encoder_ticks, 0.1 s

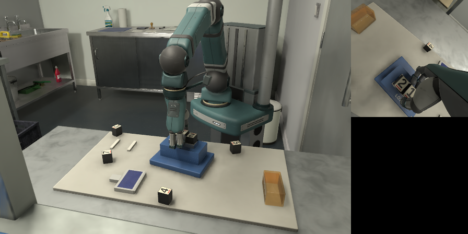R joints -32 22 90 68 0, 452 261 923, -51 -31 -80, 68 42 -60, 21, tips 14 33 124, 23 68 95, 5 70 100. Torso joints 472. Base. Camera 915 849 1321, -54 -73 -41, -80 60 -2
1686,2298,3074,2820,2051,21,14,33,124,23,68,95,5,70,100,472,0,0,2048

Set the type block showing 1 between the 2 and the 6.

1686,2300,3080,2811,2051,7,15,41,121,23,67,95,5,69,100,473,0,0,2048
